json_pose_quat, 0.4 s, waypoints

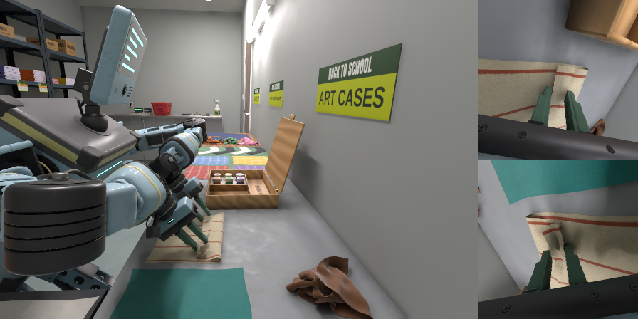R 462 -149 24, 62 10 -78, -79 0 -62, 22. L 463 12 24, 62 -8 -78, 79 1 62, 21. Base. Camera 524 -751 398, 7 97 -23, 100 -6 2
{"right": {"position": [0.462, -0.149, 0.024], "rotation": [0.266, -0.679, 0.655, -0.197], "gripper": 0.022}, "left": {"position": [0.463, 0.012, 0.024], "rotation": [0.258, 0.673, 0.662, 0.205], "gripper": 0.021}, "base": [0.000, 0.000, 0.000]}

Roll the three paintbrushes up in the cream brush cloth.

{"right": {"position": [0.462, -0.149, 0.029], "rotation": [0.256, -0.682, 0.658, -0.188]}, "left": {"position": [0.462, 0.012, 0.028], "rotation": [0.245, 0.678, 0.665, 0.198], "gripper": 0.022}}
